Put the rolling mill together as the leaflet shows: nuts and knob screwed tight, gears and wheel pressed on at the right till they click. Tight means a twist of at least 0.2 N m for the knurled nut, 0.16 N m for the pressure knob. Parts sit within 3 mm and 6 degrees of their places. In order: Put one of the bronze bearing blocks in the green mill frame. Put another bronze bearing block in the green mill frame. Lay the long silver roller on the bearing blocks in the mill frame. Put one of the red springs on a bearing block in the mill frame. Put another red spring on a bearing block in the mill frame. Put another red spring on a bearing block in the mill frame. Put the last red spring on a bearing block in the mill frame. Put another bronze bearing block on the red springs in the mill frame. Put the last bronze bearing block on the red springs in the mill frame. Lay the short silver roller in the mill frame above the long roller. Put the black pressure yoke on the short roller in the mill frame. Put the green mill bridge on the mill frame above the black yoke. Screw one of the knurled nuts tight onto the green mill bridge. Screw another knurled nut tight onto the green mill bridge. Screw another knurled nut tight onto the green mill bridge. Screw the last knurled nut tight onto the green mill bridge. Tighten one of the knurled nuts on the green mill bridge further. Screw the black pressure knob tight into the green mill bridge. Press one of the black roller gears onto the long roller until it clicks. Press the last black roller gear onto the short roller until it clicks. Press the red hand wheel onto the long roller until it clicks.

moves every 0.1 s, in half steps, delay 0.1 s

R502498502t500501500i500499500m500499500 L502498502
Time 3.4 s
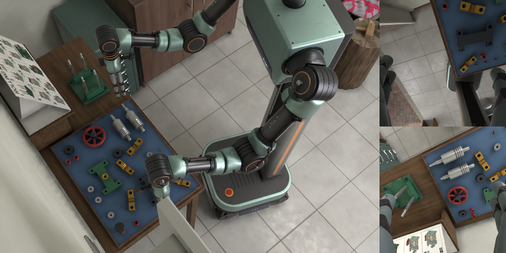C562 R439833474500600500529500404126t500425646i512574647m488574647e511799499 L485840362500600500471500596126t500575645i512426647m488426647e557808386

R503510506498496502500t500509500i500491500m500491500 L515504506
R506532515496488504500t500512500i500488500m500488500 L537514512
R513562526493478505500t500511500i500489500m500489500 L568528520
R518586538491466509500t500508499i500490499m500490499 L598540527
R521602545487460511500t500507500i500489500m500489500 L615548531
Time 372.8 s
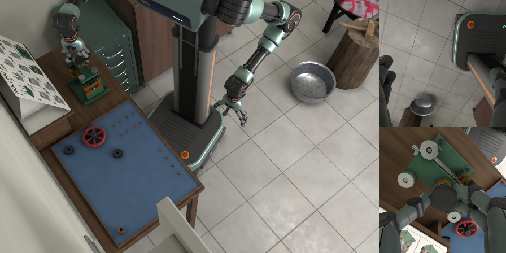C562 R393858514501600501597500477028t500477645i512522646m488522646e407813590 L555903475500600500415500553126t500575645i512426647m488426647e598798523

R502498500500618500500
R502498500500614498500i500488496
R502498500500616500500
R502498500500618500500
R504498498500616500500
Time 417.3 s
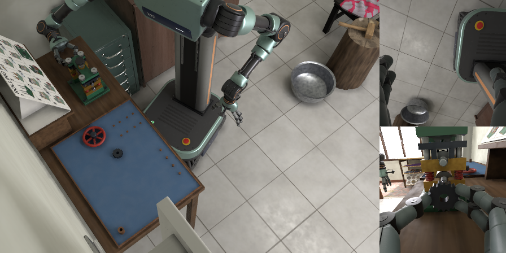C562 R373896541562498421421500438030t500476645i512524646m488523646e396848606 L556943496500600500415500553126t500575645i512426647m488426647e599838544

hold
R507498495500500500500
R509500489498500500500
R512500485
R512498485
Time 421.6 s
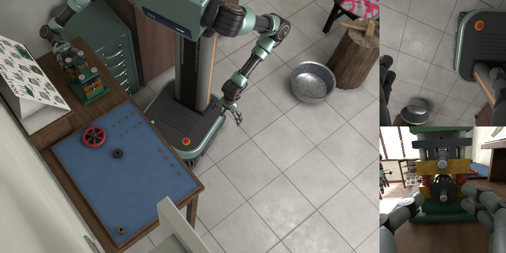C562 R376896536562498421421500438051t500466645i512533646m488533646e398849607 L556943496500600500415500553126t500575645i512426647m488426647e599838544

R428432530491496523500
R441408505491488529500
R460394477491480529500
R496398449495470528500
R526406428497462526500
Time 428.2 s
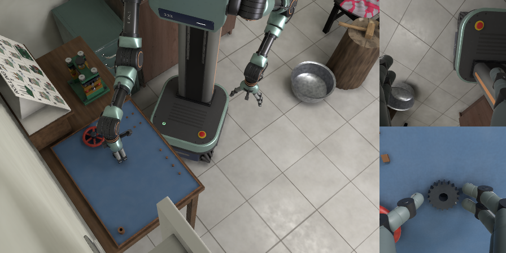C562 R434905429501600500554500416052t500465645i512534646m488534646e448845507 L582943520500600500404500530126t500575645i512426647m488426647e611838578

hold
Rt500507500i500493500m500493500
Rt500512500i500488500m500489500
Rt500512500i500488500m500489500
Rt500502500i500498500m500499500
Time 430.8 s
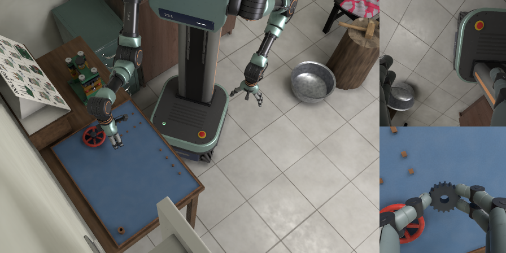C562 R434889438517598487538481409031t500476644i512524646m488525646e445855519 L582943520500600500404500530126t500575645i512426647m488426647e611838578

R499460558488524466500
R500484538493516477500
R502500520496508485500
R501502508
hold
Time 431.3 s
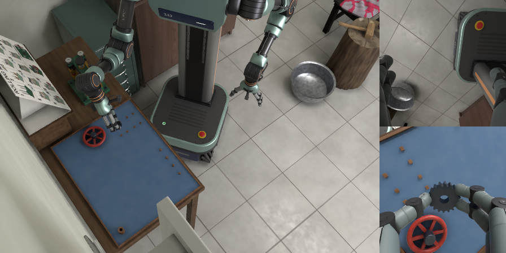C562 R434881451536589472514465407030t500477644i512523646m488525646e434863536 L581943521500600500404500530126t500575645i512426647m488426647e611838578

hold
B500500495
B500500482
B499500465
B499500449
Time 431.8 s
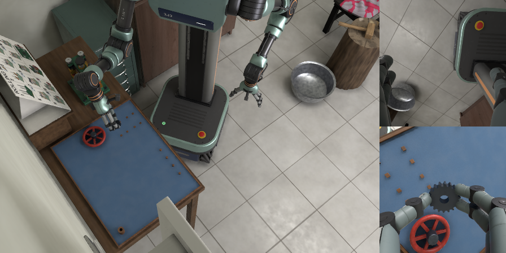C562 R430881453535589471511465407030t500477644i512523646m488525646e432863540 L580943518500600500406500533126t500575645i512426647m488426647e611838573

B499500440
B499500440
B499500446
B499501460
B500501478
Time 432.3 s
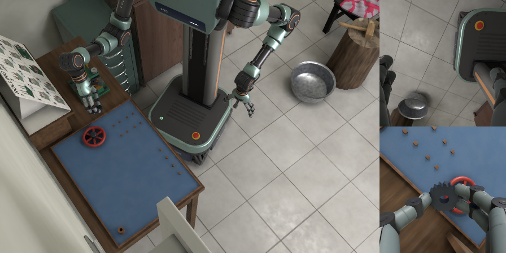C562 R411881472529589465493465406030t500477644i512523646m488525646e429863555 L570943507500600500413500550126t500575645i512426647m488426647e611838557

hold
hold
hold
hold
R500494502
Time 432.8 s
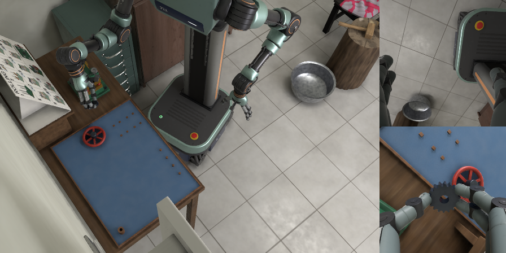C562 R408881475528589464489465407030t500477644i512523646m488525646e429863558 L568943505500600500415500553126t500575645i512426647m488426647e611838553

R498472502
R492444503498502498500
R471418511495506493500
R448404518491510487500
R420420535487514476500
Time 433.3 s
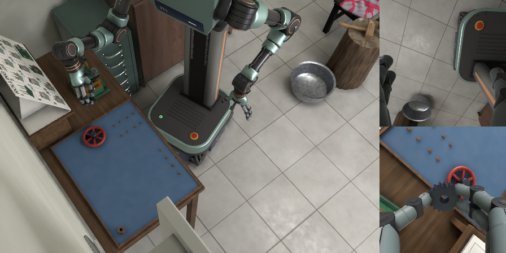C562 R403868476529587461486464408030t500477644i512523646m488525646e417858558 L568943505500600500415500553126t500575645i512426647m488426647e611838553

R400446551484520468500
R394474568482524462500
R398494581481524458500
R409512590479522455500
R419520597479522453500
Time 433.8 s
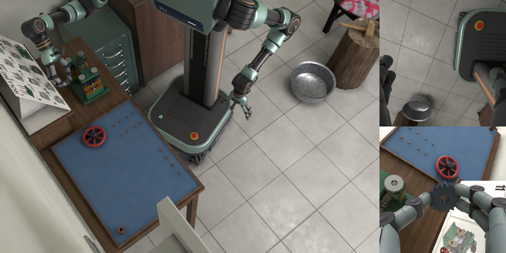C562 R378859492545568442456460419030t500477644i512523646m488525646e393842591 L568943505500600500415500553126t500575645i512426647m488426647e611838553

R432528605482520450500
R443534610484518450500t500521492i500483495m500481494
R461538612484514450500t500523491i500482494m500480493
R475544618484512450500t500517494i500487496m500484495
R495546616486510450500t500519494i500485496m500483495
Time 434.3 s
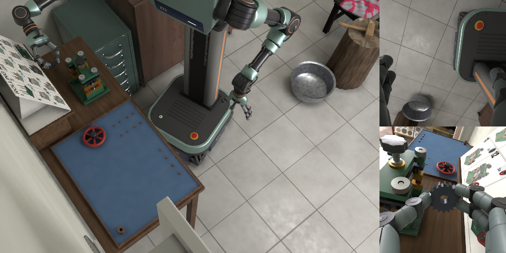C562 R362867518557537426430474433030t500476645i512523646m488525646e392834608 L568943505500600500415500553126t500575645i512426647m488426647e611838553

R513550612487506452500t500521492i500483495m500481494
R538556589489502456500t500524490i500481494m500479493
R554558556490500465500i500482494
R556552518493498477500
R546538489497498490500m500480493
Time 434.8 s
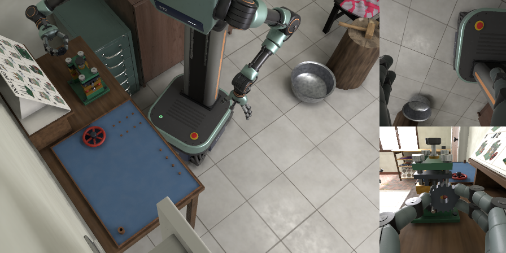C562 R368882544560502420420498440030t500476645i512523646m488524646e400842611 L568943505500600500415500553126t500575645i512426647m488426647e611838553

R528518483
R511504491
Rt500523491i500483494
hold
hold
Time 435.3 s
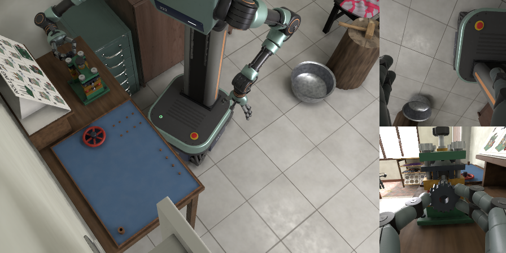C562 R373886542560500420420500440030t500476645i512523646m488524646e402845610 L568943505500600500415500553126t500575645i512426647m488426647e611838553

hold
hold
R504498498
hold
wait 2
R509498489498500498500
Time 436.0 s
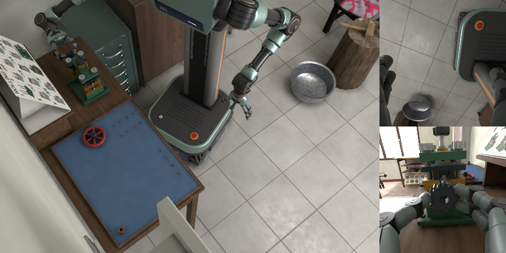C562 R373886542561500420420500439030t500476645i512523646m488524646e402845610 L568943505500600500415500553126t500575645i512426647m488426647e611838553

R517496476496500496500
R521496470
R523498472
R519498478498502500500
R514498485
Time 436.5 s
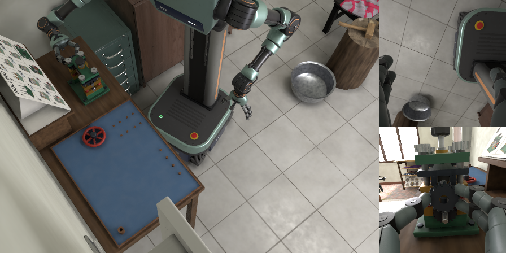C562 R377885536561498420420501439030t500476645i512523646m488524646e404846610 L568943505500600500415500553126t500575645i512426647m488426647e611838553

R512498487500500500500
R512498487
R512498485
R514498483
R514498485
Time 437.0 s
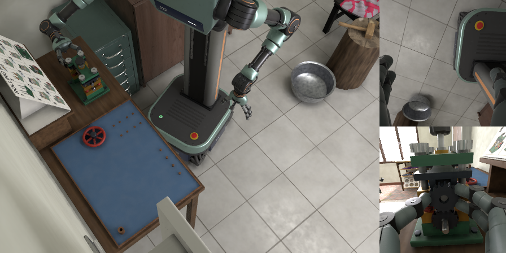C562 R380885532560497420420500440030t500476645i512523646m488524646e405847611 L568943505500600500415500553126t500575645i512426647m488426647e611838553

R509498489
R507498493
hold
hold
R502496500
R497496506
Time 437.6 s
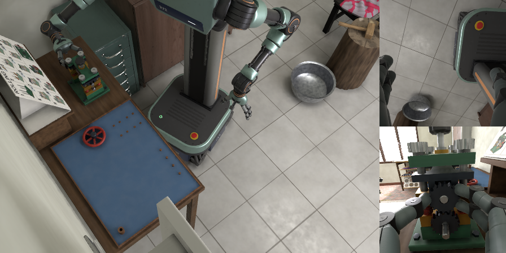C562 R381885531560497420420501440030t500476645i512523646m488524646e406848611 L568943505500600500415500553126t500575645i512426647m488426647e611838553

R497496506
hold
hold
R502498500
R504498496t500518494i500487496m500485496
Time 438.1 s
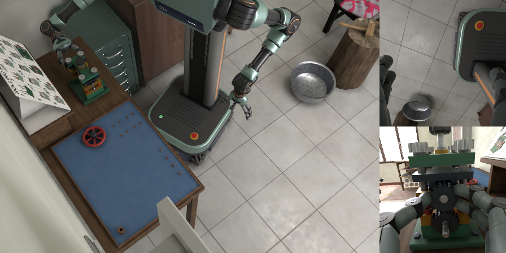C562 R381885531560497420420501440030t500476645i512523646m488524646e406848611 L568943505500600500415500553126t500575645i512426647m488426647e611838553

Rt500506498i500495499m500495499
Rt500499500i500501500m500501500
Rt500498500i500502500m500502500
Rt500497500i500503500m500503500
Rt500496500i500504500m500504500
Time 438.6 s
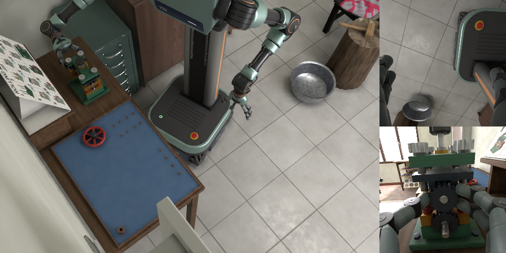C562 R381885531560497420420500440036t500473645i512525646m488527646e406848611 L568943505500600500415500553126t500575645i512426647m488426647e611838553

Rt500493500i500507500m500506500
Rm500504500
hold
hold
R500498502
R490498513
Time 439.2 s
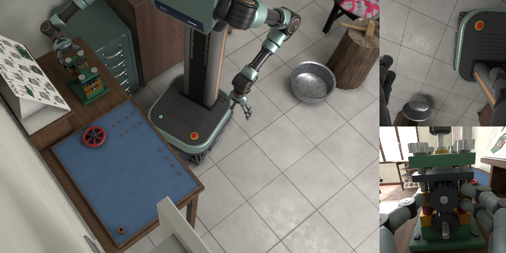C562 R381885531560497420420500440048t500467645i512532646m488532646e406848611 L568943505500600500415500553126t500575645i512426647m488426647e611838553

R479498528t500503500i500496500m500497500
R465494544t500504500i500495500m500496500
R454486551
R454460529500500502500i500499500m500499500
R465434492501500506500t500509498i500494499m500494499
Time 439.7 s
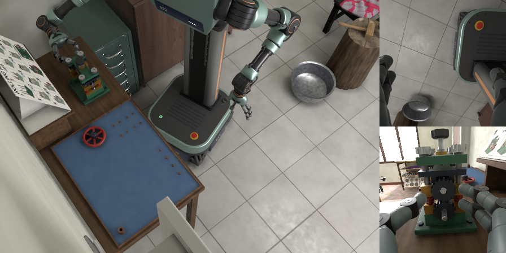C562 R374884539560497420420500440042t500470645i512528646m488529646e402845610 L568943505500600500415500553126t500575645i512426647m488426647e611838553

R479414455505500513500t500502500i500498500m500499500
R494406431508500519500t500507499i500494499m500494499
R508414414509498523500t500497502i500502501m500501501
R515422403509498527500t500497501
R522432392510498535500
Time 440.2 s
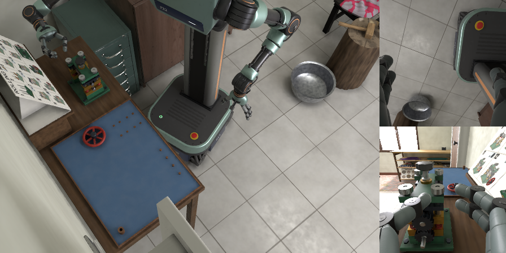C562 R369862524561512421422492438033t500475645i512525646m488525646e394832616 L568943505500600500415500553126t500575645i512426647m488426647e611838553

R530444391514496540500
R537460389517492544500m500501500
R541470388517490548500
R540486394519488548500
R542498400521486549500
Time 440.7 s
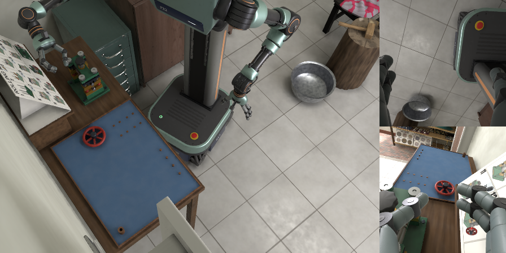C562 R378852496555545430434472430038t500472645i512527647m488527647e393840596 L568943505500600500415500553126t500575645i512426647m488426647e611838553

R543510404521484549500
R544520410523482549500
R548530413526478551500
R548538417529476550500
R547546425529476546500
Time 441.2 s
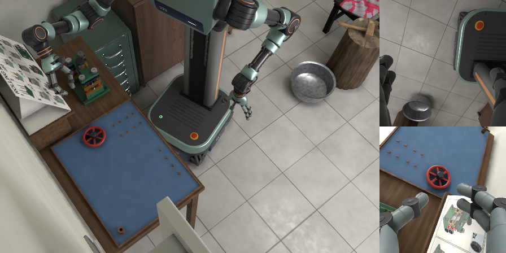C562 R389858471539578451463465414038t500472645i512527647m488527647e408850554 L568943505500600500415500553126t500575645i512426647m488426647e611838553

R548556429529472544500
R550568433533470544500
R549578437535468542500
R549590441536466540500
R539586456531472532500
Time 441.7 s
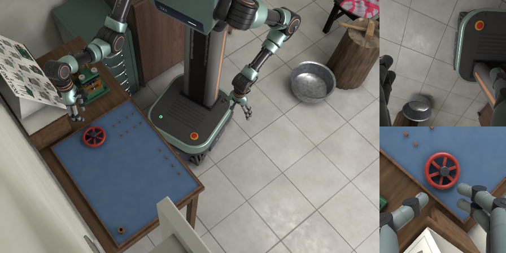C562 R402876453514598485499485401038t500472645i512527647m488527647e433843526 L568943505500600500415500553126t500575645i512426647m488426647e611838553

R527570475522480521500
R511546489511488513500
R502522498
hold
hold
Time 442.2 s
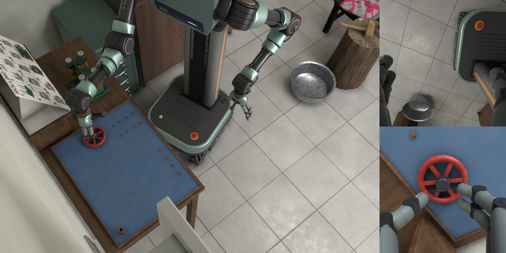C562 R407889448501600500514500401038t500472645i512527647m488527647e438839521 L568943505500600500415500553126t500575645i512426647m488426647e611838553

hold
R500500502
R500502502
R502514504
R502530504502502500500
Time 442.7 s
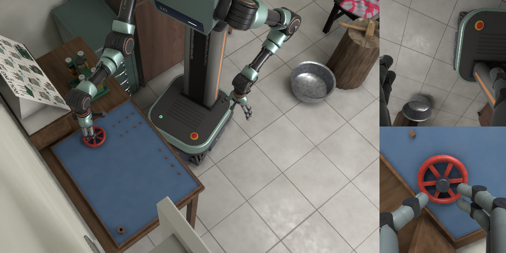C562 R407890448501600499514499401038t500472645i512527647m488527647e438839521 L568943505500600500415500553126t500575645i512426647m488426647e611838553

R502540504
R500542502500500500500
R500536502
R500524502
R502512502
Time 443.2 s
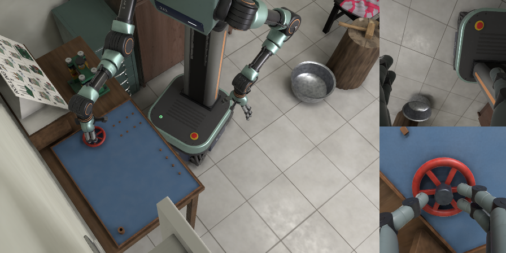C562 R407900448501600500513500401038t500472645i512527647m488527647e437840521 L568943505500600500415500553126t500575645i512426647m488426647e611838553

hold
hold
Rt500503500i500496500m500497500
Rt500512500i500488500m500488500
Ri500487500
Rt500506500i500496500m500496500
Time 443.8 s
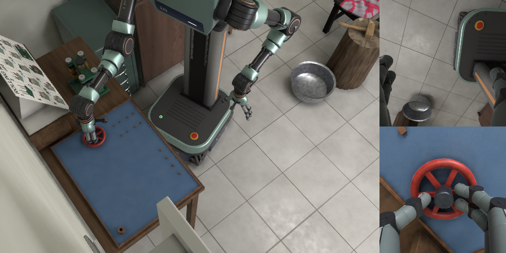C562 R407901448501600500513500401022t500480646i512519647m488519647e437840521 L568943505500600500415500553126t500575645i512426647m488426647e611838553

Rt500506498i500494498m500495498
Rt500514494i500489495m500490496
Rt500521490i500483493m500484494
Rt500522490i500483493m500484494
Rt500522489i500482493m500483493
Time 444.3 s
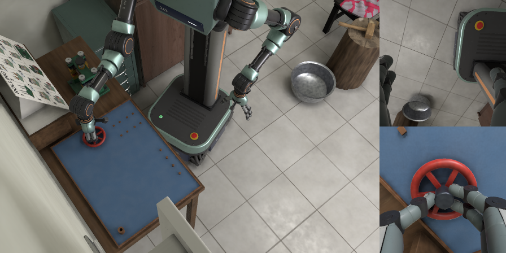C562 R407901448501600500513500401016t500483644i512516646m488516646e437840521 L568943505500600500415500553126t500575645i512426647m488426647e611838553

hold
hold
hold
hold
R498496504
hold
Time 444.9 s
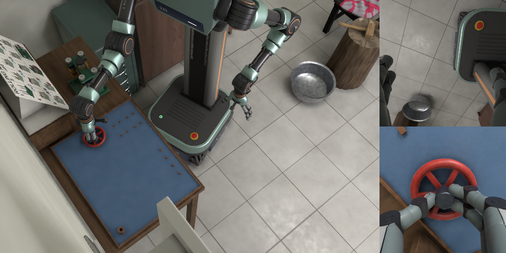C562 R407901448501600500513500401015t500484644i512516646m488516646e437840521 L568943505500600500415500553126t500575645i512426647m488426647e611838553

R498496504
hold
hold
R500484502
R500468504498502500500
R501448512493506493500
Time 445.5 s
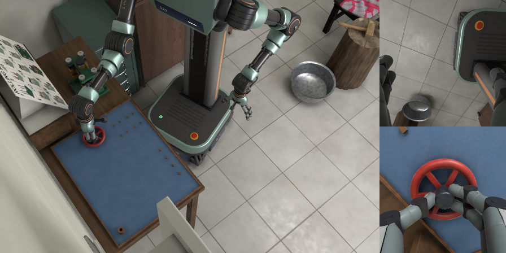C562 R407900448501600500513500401015t500484644i512516646m488516646e437840522 L568943505500600500415500553126t500575645i512426647m488426647e611838553

R501436526484514484500
R499432546477522475500
R499436562471526469500
R500438574470526464500
R500432585470528460500
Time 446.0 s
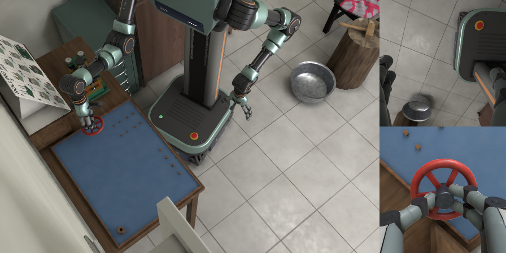C562 R407883458518596479494480402015t500484644i512516646m488516646e434854538 L568943505500600500415500553126t500575645i512426647m488426647e611838553

R504426593473526457500
R503426595477524457500
R503426595480520460500
R504430589482516464500
R507434583484514466500
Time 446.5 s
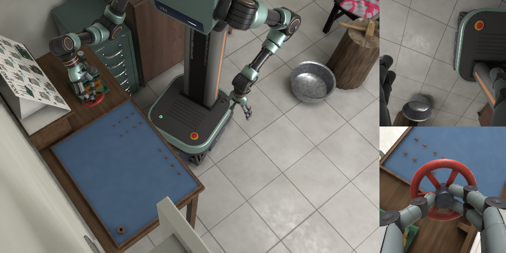C562 R408866479540580454466467412015t500484644i512516646m488516646e418860565 L568943505500600500415500553126t500575645i512426647m488426647e611838553

R506444573487512468500
R505454563489510473500
R504464555491508477500
R503480545494506483500
R503494528495504489500
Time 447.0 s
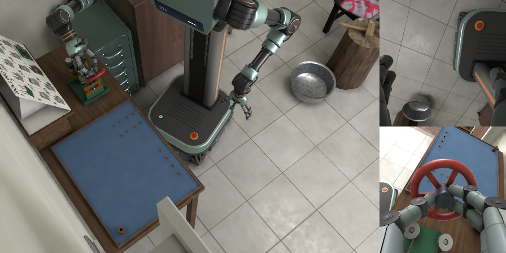C562 R410852498553561441448469421015t500484644i512516646m488516646e396840607 L568943505500600500415500553126t500575645i512426647m488426647e611838553

R502500514497502494500
Rt500521490
hold
hold
hold
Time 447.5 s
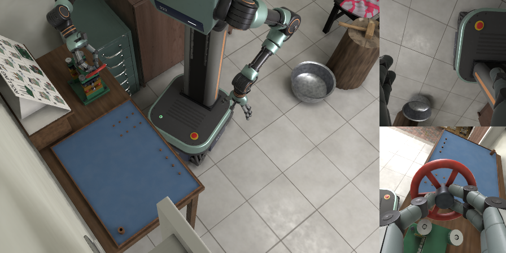C562 R410852501554558439446469422015t500484644i512516646m488516646e395835612 L568943505500600500415500553126t500575645i512426647m488426647e611838553

hold
hold
R502498500
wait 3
B506498496
B519494489
B534489481
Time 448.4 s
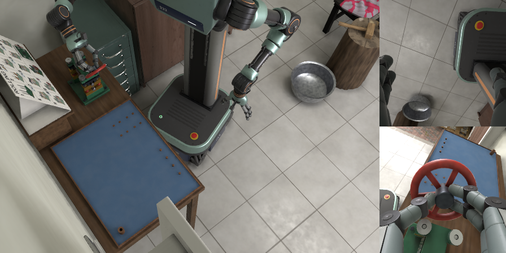C562 R410852501554558439445469422015t500484644i512516646m488516646e394836612 L567943505500600500416500554126t500575645i512426647m488426647e610838552

B542485477
R489506491 B542485476
B534488481
B520494488
hold
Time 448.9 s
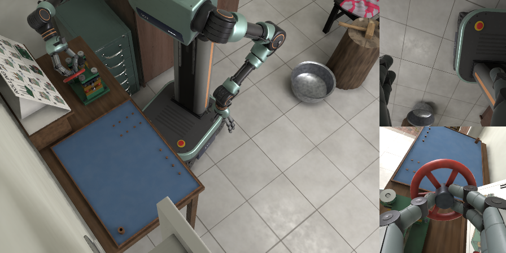C562 R387853495550558435439470426015t500484644i512516646m488516646e382836608 L545943487501600500420500560126t500575645i512426647m488426647e593838532

hold
hold
hold
Rt500520491
hold
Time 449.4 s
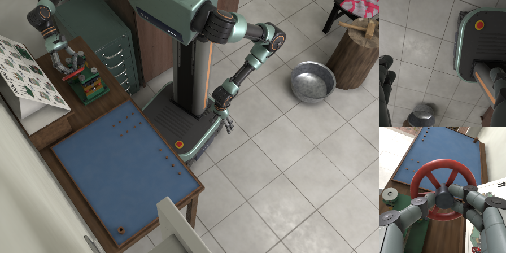C562 R388852497549558435439469427015t500484644i512516646m488516646e382836608 L545943487500600500420500561126t500575645i512426647m488426647e592838531

hold
hold
hold
R500494502
R492480503502498502500
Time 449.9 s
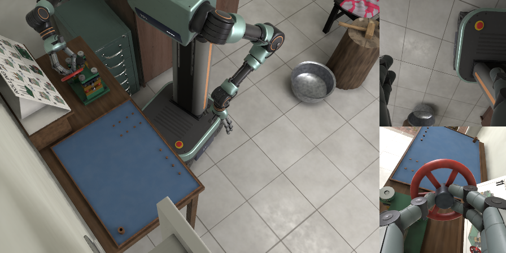C562 R387852496549558435439469427015t500484644i512516646m488516646e381836608 L545943487500600500420500561126t500575645i512426647m488426647e592838531

R479464508503496506500
R449462522509490513500
R421472539514484518500
R409490554515482512500
R408508566514482502500
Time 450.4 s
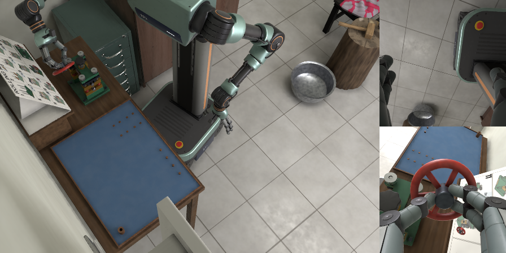C562 R377846501548566442447469421015t500484644i512516646m488516646e375829606 L545943487500600500420500561126t500575645i512426647m488426647e592838531

R421530576510484487500
R436550581505486472500
R462572584497490459500
R485588583488496448500
R504596575482506446500
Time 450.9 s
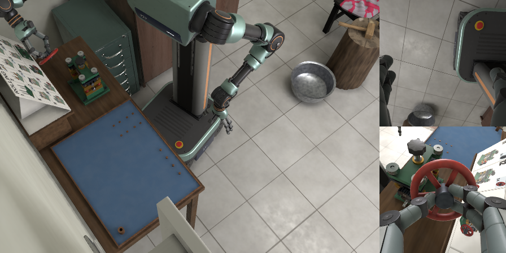C562 R358855521565559453454481413015t500484644i512516646m488516646e375828605 L544943487500600500420500561126t500575645i512426647m488426647e592838531

R518600569478516447500
R531604564478524449500
R538600559479532455500
R542594553484534462500
R541582543489534471500
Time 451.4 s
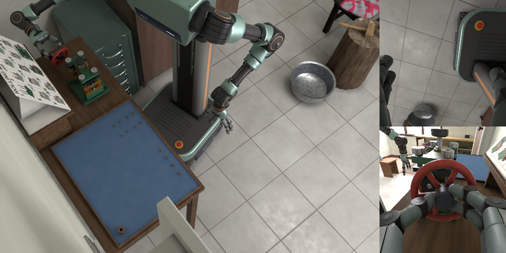C562 R363881538574513434434491425015t500484644i512516646m488516646e386842607 L544943487500600500420500561126t500575645i512426647m488426647e592838531

R535560526494524479500
R529542513497516488500
R514518502
R506506499500502498500
hold
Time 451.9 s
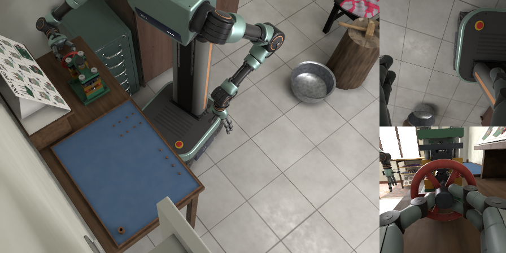C562 R370896545559497420420500441015t500484644i512516646m488516646e396849609 L545943487500600500420500561126t500575645i512426647m488426647e592838531

hold
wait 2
R500496498
R500496496
hold
hold
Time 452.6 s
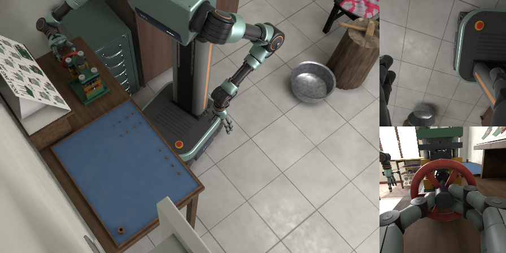C562 R370896544560497420420500440015t500484644i512516646m488516646e396849609 L544943487500600500420500561126t500575645i512426647m488426647e592838531

hold
R507498495496498500500
R512500487494496497500
R514500485
R512500487
R512498487
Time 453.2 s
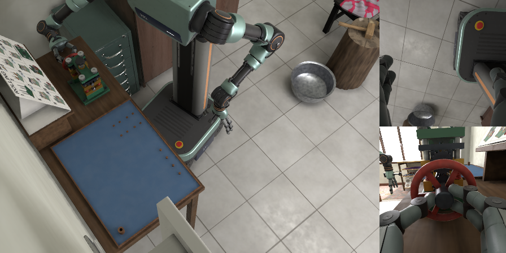C562 R372896542561495421421500439015t500484644i512516646m488516646e396851607 L544943487500600500420500561126t500575645i512426647m488426647e592838531

R512496487
R512498485
R512498485
R514498485
R514498485
